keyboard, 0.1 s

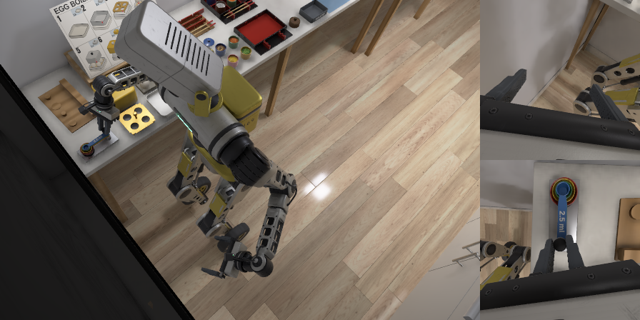R -436 1227 743, -18 94 -29, -86 0 52, 21. L 11 1265 268, -77 57 28, 35 0 94, 110. Base. Camera 2070, 8 89 45, 100 -9 0

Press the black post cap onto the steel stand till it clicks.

R> f4 x10
